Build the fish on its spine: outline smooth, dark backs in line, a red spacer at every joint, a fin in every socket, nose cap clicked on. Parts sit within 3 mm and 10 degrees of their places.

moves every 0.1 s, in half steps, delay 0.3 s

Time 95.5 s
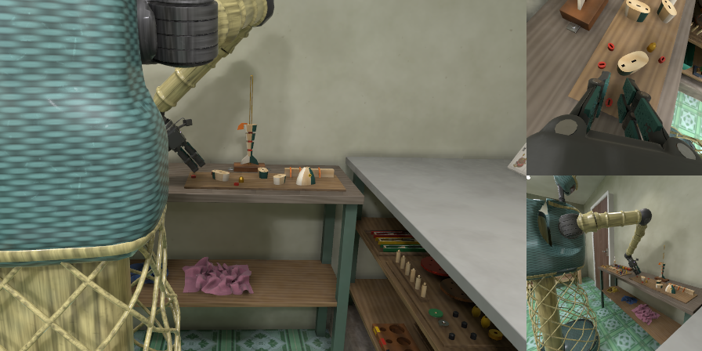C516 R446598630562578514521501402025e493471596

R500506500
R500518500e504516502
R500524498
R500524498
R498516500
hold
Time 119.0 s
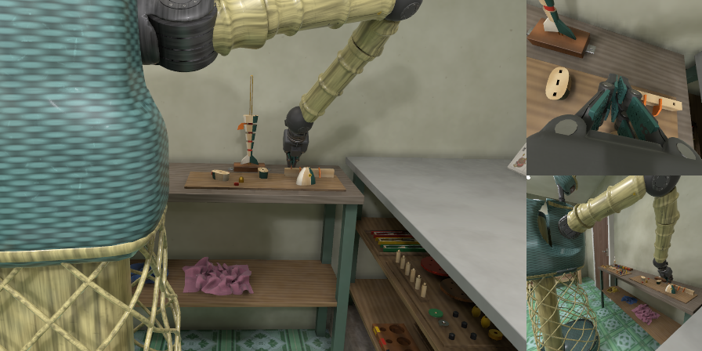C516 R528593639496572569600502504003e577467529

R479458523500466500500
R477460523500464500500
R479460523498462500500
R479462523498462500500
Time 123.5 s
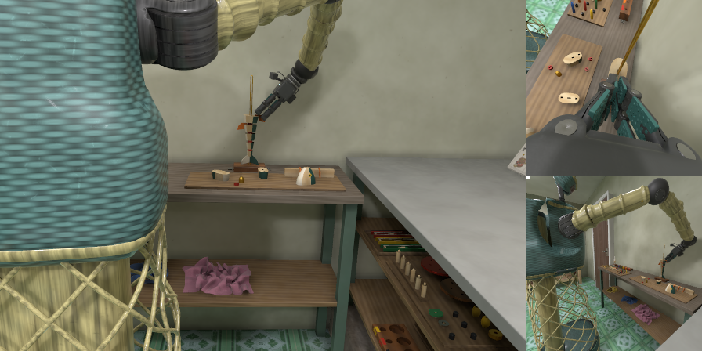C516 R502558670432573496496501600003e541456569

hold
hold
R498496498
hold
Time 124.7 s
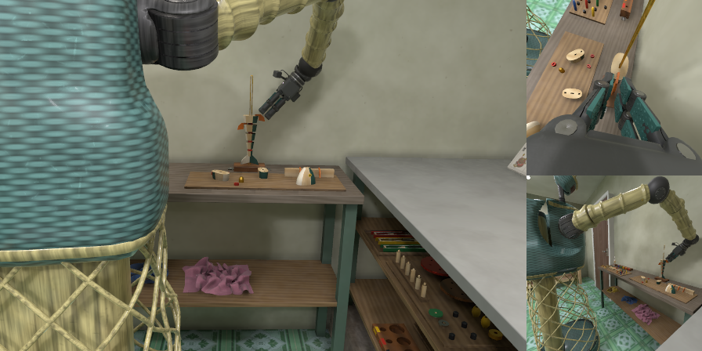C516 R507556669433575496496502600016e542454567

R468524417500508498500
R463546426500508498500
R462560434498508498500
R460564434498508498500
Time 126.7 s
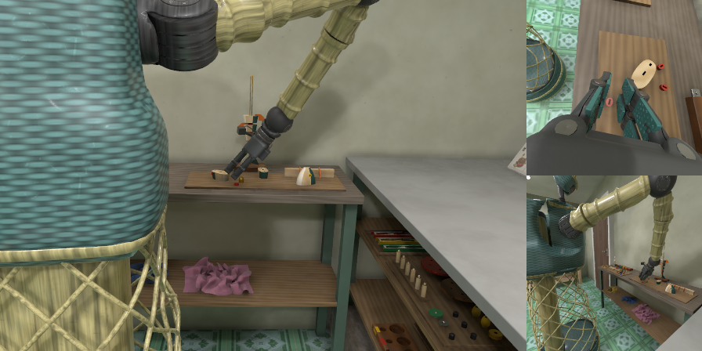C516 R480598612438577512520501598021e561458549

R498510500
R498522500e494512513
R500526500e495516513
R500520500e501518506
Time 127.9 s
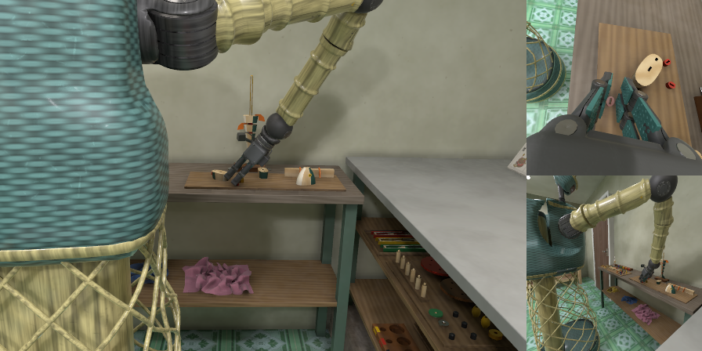C516 R480603612438577512520501598013e561462551

hold
R498478500
R500452504500498500500
R502428516500496498500
R504412530500496498500
R507406541500494500500
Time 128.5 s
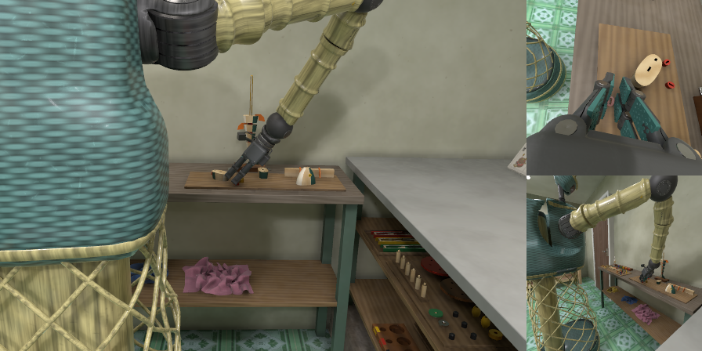C516 R480602612438577512520501598012e561460551

R510404547500492500500e475436493
R510404547498492500500e473438493
R510404549498492500500e473442493
R510404547500492500500
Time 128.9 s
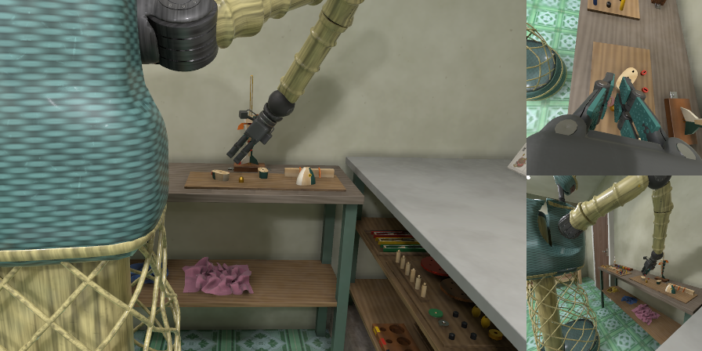C516 R481584618438578510517501599012e558447548

R508404547500494500500
R510404549500494500500
R510404549500492500500
R510404549500492500500
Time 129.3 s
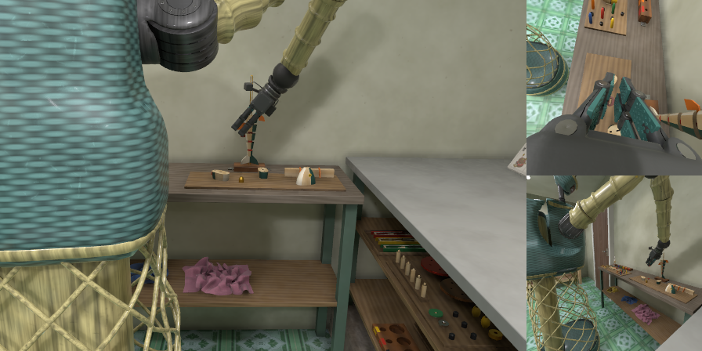C516 R484562629437578506511501599012e552434546

R508406547500494500500e474468501
R508404547500494500500e472468501
R508404549500494500500e474476505
R509410555500492500500e472484516
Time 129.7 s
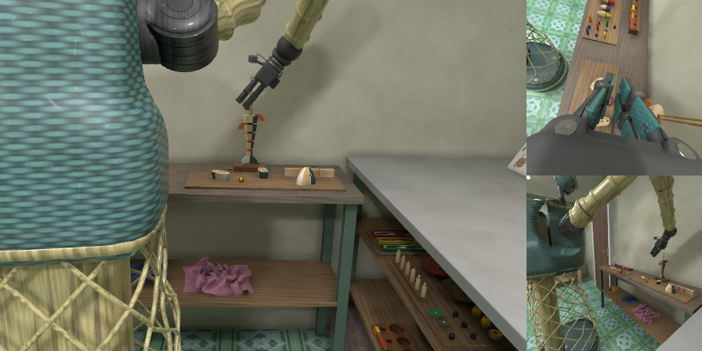C516 R486541639437578503506501600012e548426544

R508420564500492500500e467494528
R501446574500494500500e463512547
R498474579500494500500e461526559
R496492565e466528552
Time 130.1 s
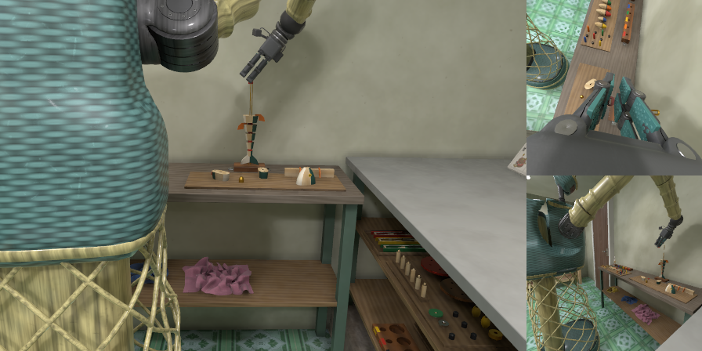C516 R488522649437578500501501600012e542420546

R495500541502498502500e480520533
R498502516
hold
R498500498
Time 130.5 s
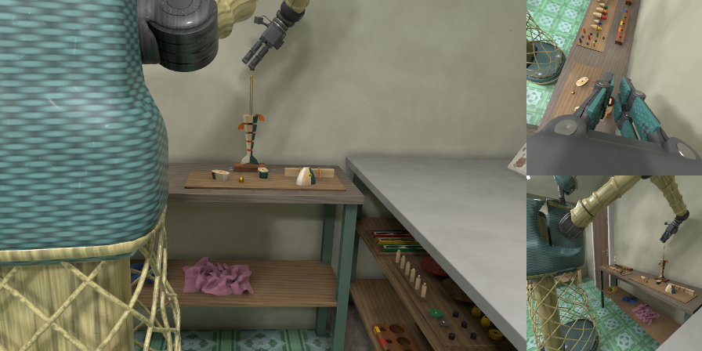C516 R489512667437578496496502600012e533424557

hold
R498500500
hold
R498506500
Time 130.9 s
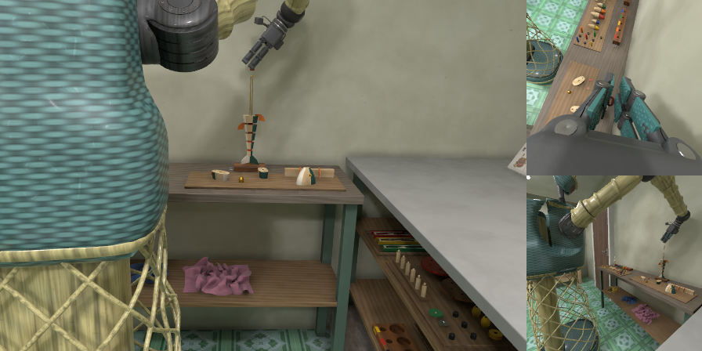C516 R489512669437577497495500600012e532425559

R498520500
R500528500498502500500
R500524500
R500514500
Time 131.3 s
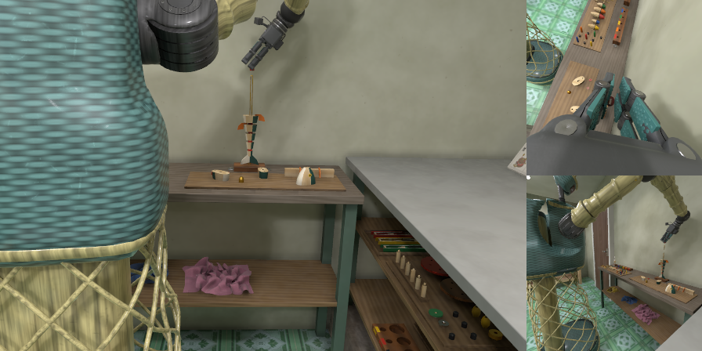C516 R489513669437577497495500600012e532425559

R498504498
hold
hold
hold
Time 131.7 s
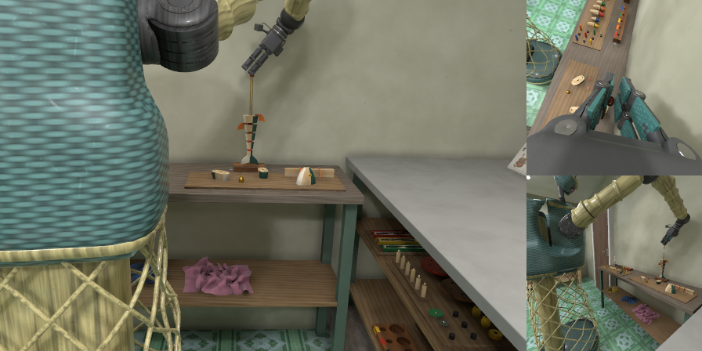C516 R489518669436577496496501600012e533428560

R498520500
R498542500
R498566500
R500580500
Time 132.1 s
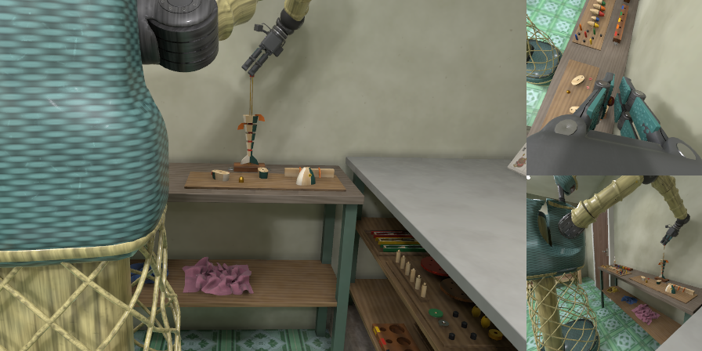C516 R489518669437577497496501600012e533428560

R500588498
R498586500
R498576500
R500566498
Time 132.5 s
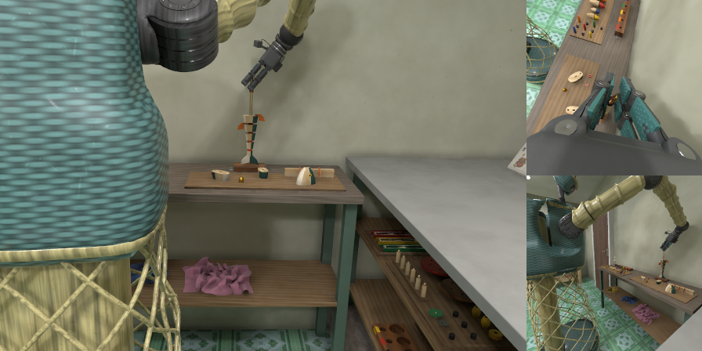C516 R489534669436577496496502600012e534434564

R500548498
R498530498502500500513
R498512498
hold
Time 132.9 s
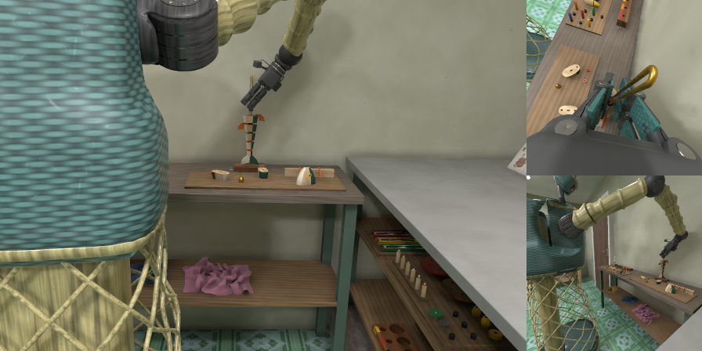C516 R489550669436577496496502600012e535443568

hold
hold
hold
R520496502
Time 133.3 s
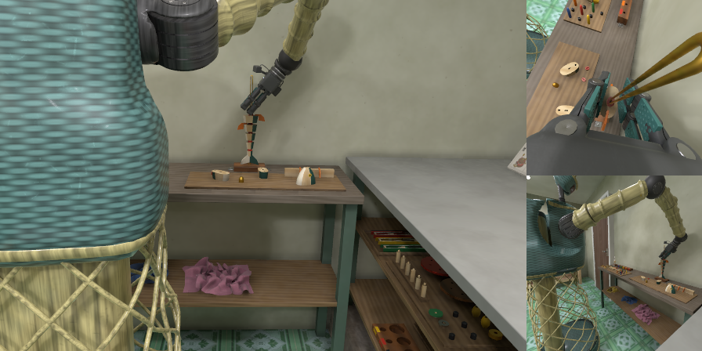C516 R489553669436577497496501600025e535445569

R542492501
R560488499500502500500
R568486494500506500509e522496481
R552484478500516500500e532478464
R529484460500528500513
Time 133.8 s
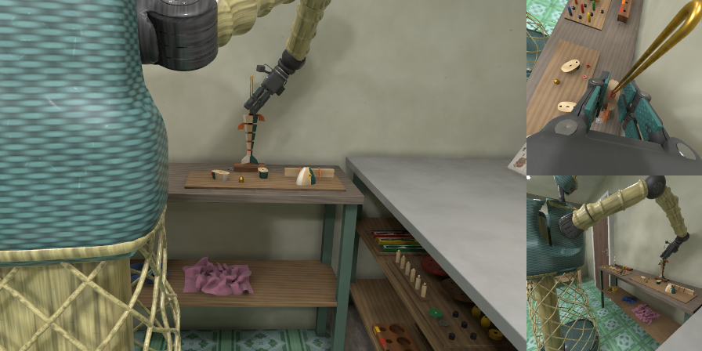C516 R494552669437577497496501600025e537446568

R510488450500532498500
R500496452500534498504
R497508460500534500500
R498520466500534500500
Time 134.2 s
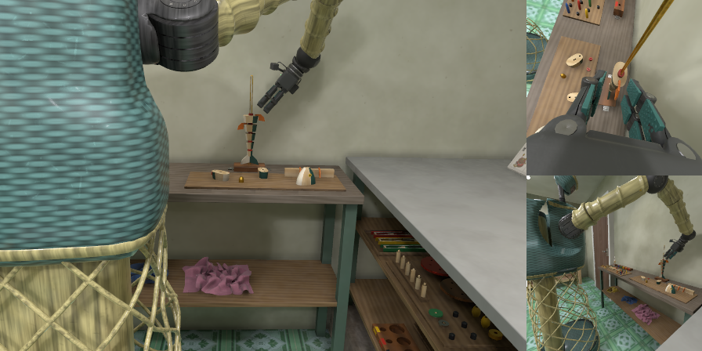C516 R505550665436577505508501600041e544442560

R497532474500534500500
R497542478500534500500
R496548482498536500500
R496552484498536500500
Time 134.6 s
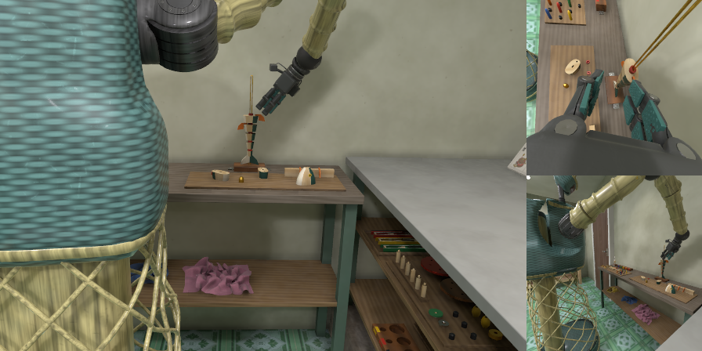C516 R505551655440577521534501594045e551434548

R496552484500534500500
R498552484500534498500
R498552484500534498500
R496552484500536500500
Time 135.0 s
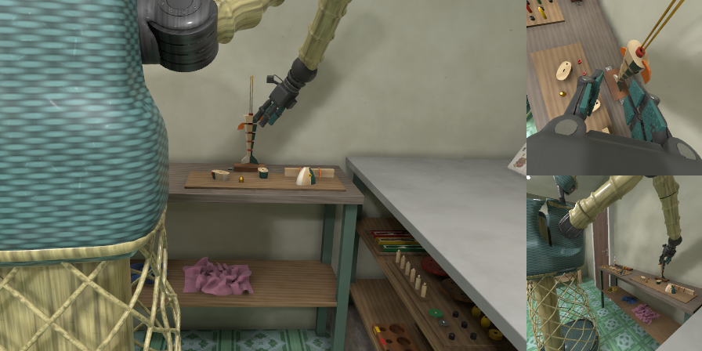C516 R504562651448577536559502581045e554435545

R496550482500536500500
R498552482500534500500
R496552484502534500500
R496552484500536500500
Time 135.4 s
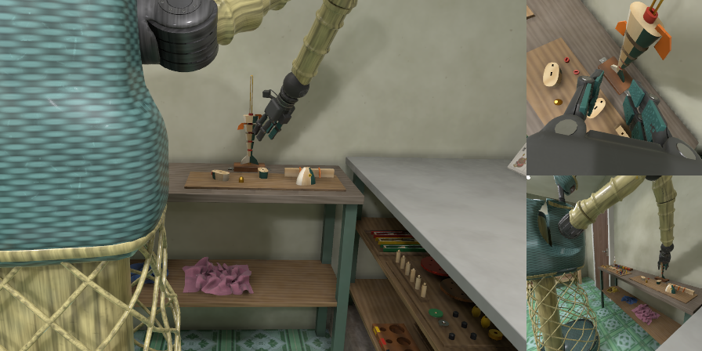C516 R504574648460578548578501563045e556440546

R498548484500534500500e519550504
R498544484500530500500e520554502
R498534486500524500500
R499522492500516500500
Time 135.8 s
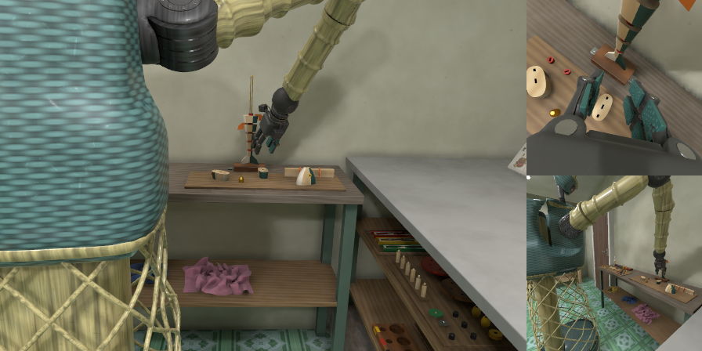C516 R504586645474578557592502539045e559448547

R498510496500508500500
hold
hold
hold
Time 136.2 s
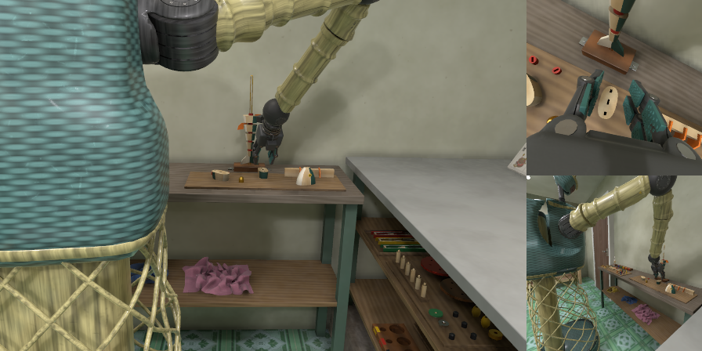C516 R504594642485578561598502522045e562457548

R500516500
R498532500
R500534498
R500526500
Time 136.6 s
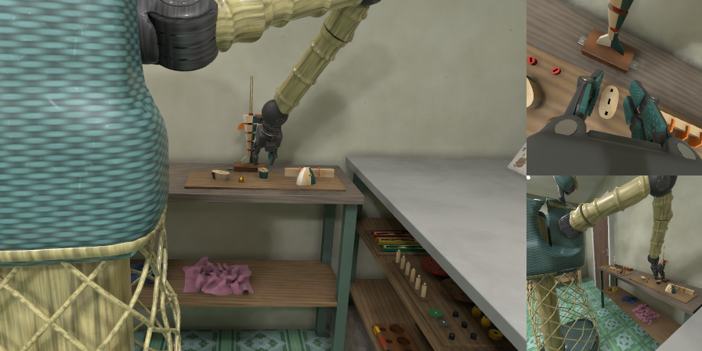C516 R503594642486578561598502520045e562458548

R500514498
hold
hold
R498498500500500500460
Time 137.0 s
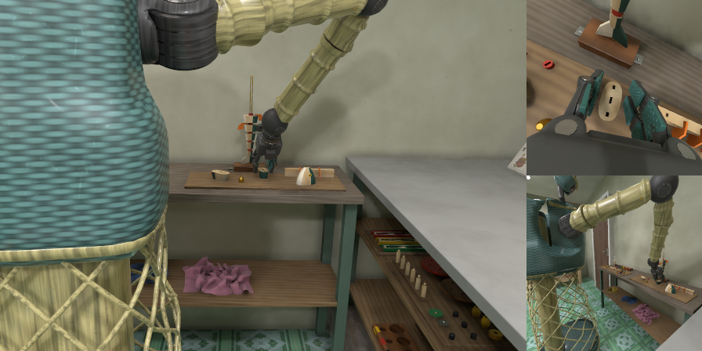C516 R504601642486578561598502520045e563464549

R498500500500500500460
R498500500500500498460
hold
R498500498500500500500
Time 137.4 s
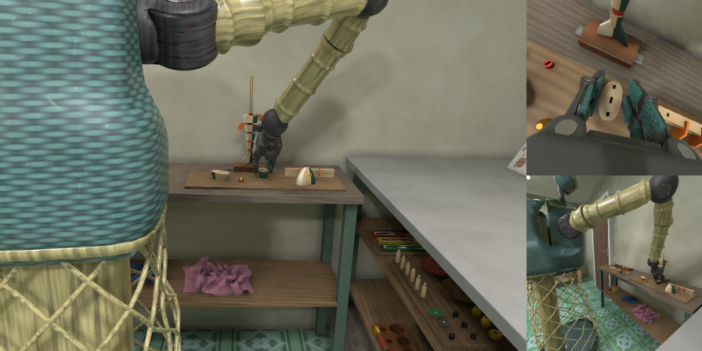C516 R504601642486578561598502520033e563464549

R500500498
hold
hold
hold
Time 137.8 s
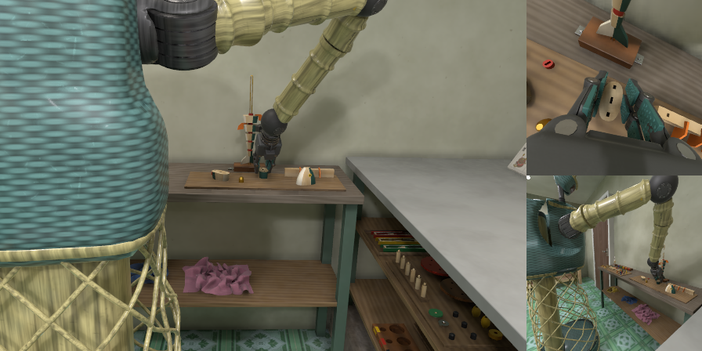C516 R503601642486578561598501520033e563464550

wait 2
R498478500
R498452502500498500500
R495428507500488500500e490434485
R489414509500476500500
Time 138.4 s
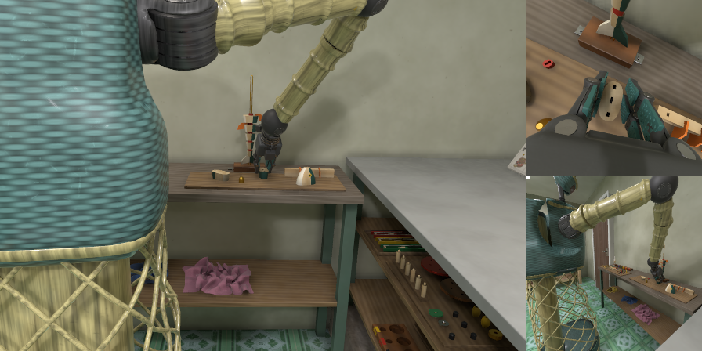C516 R504601642486578561598501520033e563464550

R487408512500468498500
R486408516500464498500
R486408516500462500500
R486408516500462500500
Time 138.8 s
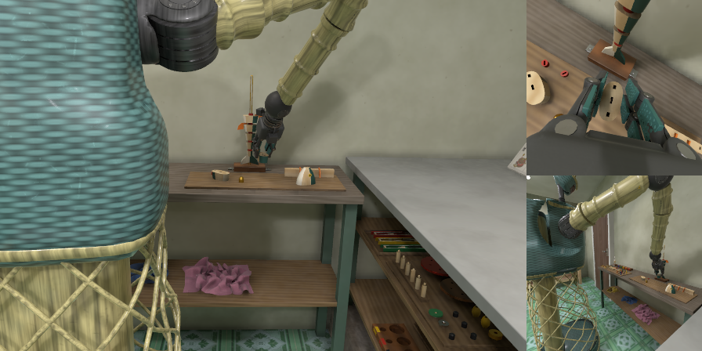C516 R502585643478578559595501533033e561451546

R488408516500462500500
R486408516498462500500
R486410516498462498500e461442493
R488410514500462498500e465450492
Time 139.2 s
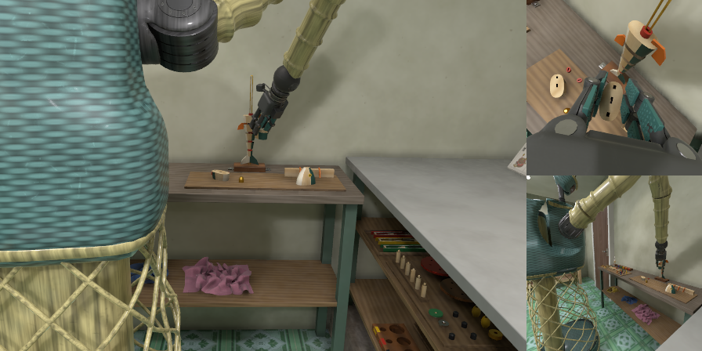C516 R499565646463577551582501558033e553432544

R488408514500462500500e473460491
R486408514500464502500e477468495
R486410516500464500500e479476496
R486410516500462500500e482482500
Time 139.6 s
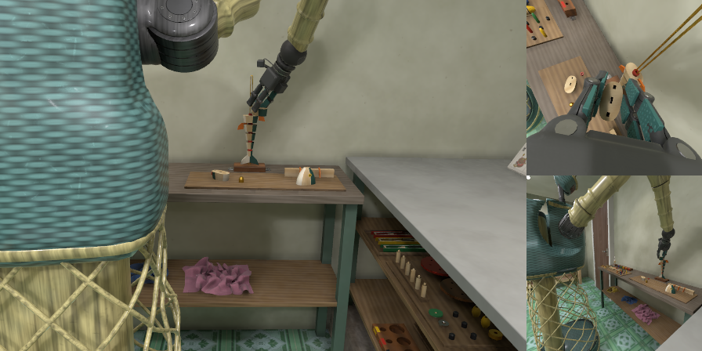C516 R497545649450578538562501579033e545420541

R486412518500462500500
R487416524500462500500
R484424534498464500500
R483434544498464502500
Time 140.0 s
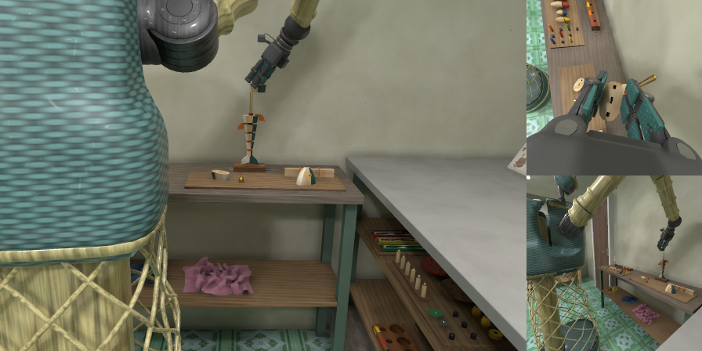C516 R494524653441578523537501593033e540413540

R482446553500466502500
R482458553500472500500
R487472540500480500500
R489484526502486502500
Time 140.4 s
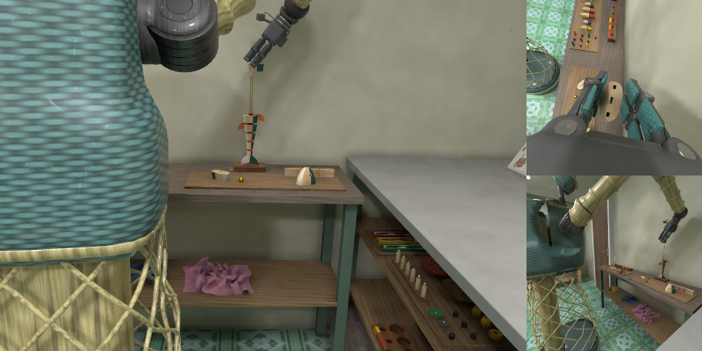C516 R492508661437578505510501599033e535414547

R495492511
R498498502500498500500
hold
R496500500
